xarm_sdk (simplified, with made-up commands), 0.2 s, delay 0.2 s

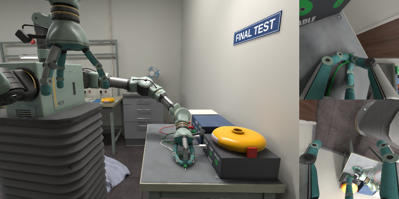R 334 -260 351, 0 0 -100, 0 100 0, 142, tips 0 -82 147, 71 41 147, -71 41 147. L 632 -18 15, 8 -81 -59, 6 -58 81, 4, tips 0 6 145, 11 -3 145, -12 -3 145. Base. Camera 602 -616 386, -19 97 -18, 98 19 -1
right.set_servo_cartesian([333.5, -259.7, 350.7, 180.0, -0.2, 180.0])
right.set_gripper_position(850)
right.move_thumb(0.0, -81.8, 146.7)
right.move_index(70.7, 40.8, 146.7)
right.move_middle(-70.7, 40.8, 146.7)
left.set_servo_cartesian([631.6, -18.2, 15.0, 125.8, 0.1, 5.6])
left.set_gripper_position(23)
left.move_thumb(0.0, 6.1, 145.0)
left.move_index(11.2, -2.7, 145.1)
left.move_middle(-11.8, -2.6, 145.5)
base.move(0.0, 0.0, 0.0)

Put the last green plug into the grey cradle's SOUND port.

right.set_servo_cartesian([333.3, -259.6, 350.8, 180.0, -0.1, 180.0])
left.set_servo_cartesian([632.6, -19.7, 39.5, 125.5, -0.1, 19.3])
left.set_gripper_position(81)
left.move_thumb(0.0, -11.0, 134.3)
left.move_index(-14.5, 8.3, 127.0)
left.move_middle(14.3, 8.4, 127.2)
